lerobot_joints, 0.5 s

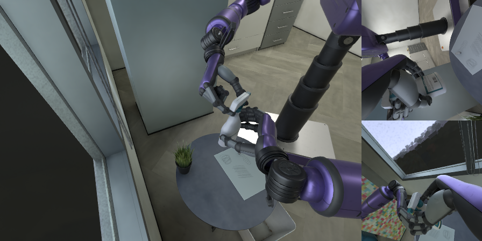R joints 68 -13 -88 68 -67 37 -156, 416 505 907, -80 42 -43, 51 85 -14, 26, tips 25 46 216, 26 119 218, 11 78 110, -17 74 98, -38 73 89. L joints -39 38 37 114 119 -82 -161, 399 531 783, 76 -46 -46, 51 86 0, 93, tips 25 -24 218, 37 -142 220, 8 -145 220, -22 -134 212, -48 -140 191. Torso joints 438. Camera 438 1057 1413, 24 -61 -75, -94 -33 -4
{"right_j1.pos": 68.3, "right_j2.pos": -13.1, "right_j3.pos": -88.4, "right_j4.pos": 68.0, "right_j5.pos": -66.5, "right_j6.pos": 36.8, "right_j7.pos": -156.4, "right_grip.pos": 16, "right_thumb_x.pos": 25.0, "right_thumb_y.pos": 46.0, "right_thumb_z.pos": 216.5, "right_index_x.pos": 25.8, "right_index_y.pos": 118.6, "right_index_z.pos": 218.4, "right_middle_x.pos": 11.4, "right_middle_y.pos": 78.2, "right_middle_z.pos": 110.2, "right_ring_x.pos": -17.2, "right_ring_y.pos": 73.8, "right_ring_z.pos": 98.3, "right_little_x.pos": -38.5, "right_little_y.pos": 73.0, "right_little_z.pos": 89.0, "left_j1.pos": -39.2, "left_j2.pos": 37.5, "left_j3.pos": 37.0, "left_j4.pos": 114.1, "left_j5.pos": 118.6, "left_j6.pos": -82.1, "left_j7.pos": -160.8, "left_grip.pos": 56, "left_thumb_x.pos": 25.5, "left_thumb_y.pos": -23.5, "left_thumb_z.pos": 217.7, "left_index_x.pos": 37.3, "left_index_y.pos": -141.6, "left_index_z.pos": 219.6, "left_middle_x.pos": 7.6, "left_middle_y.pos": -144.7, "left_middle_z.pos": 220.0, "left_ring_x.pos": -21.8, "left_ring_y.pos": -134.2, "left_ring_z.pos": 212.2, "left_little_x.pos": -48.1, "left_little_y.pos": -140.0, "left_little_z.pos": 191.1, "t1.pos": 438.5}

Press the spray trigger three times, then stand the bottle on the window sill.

{"right_j1.pos": 68.5, "right_j2.pos": -12.7, "right_j3.pos": -88.6, "right_j4.pos": 68.8, "right_j5.pos": -66.6, "right_j6.pos": 36.8, "right_j7.pos": -155.9, "right_grip.pos": 17, "right_thumb_x.pos": 24.9, "right_thumb_y.pos": 43.7, "right_thumb_z.pos": 216.5, "right_index_x.pos": 25.9, "right_index_y.pos": 121.2, "right_index_z.pos": 218.6, "right_middle_x.pos": 11.4, "right_middle_y.pos": 77.8, "right_middle_z.pos": 110.0, "right_ring_x.pos": -17.2, "right_ring_y.pos": 73.7, "right_ring_z.pos": 97.9, "right_little_x.pos": -37.6, "right_little_y.pos": 72.6, "right_little_z.pos": 89.1, "left_j1.pos": -39.2, "left_j2.pos": 37.5, "left_j3.pos": 37.1, "left_j4.pos": 114.0, "left_j5.pos": 118.8, "left_j6.pos": -82.2, "left_j7.pos": -161.1, "left_grip.pos": 47, "left_thumb_x.pos": 26.4, "left_thumb_y.pos": -57.5, "left_thumb_z.pos": 212.7, "left_index_x.pos": 35.9, "left_index_y.pos": -121.7, "left_index_z.pos": 217.4, "left_middle_x.pos": 8.2, "left_middle_y.pos": -129.4, "left_middle_z.pos": 217.0, "left_ring_x.pos": -21.7, "left_ring_y.pos": -133.4, "left_ring_z.pos": 212.1, "left_little_x.pos": -48.1, "left_little_y.pos": -140.7, "left_little_z.pos": 191.2, "t1.pos": 438.7}
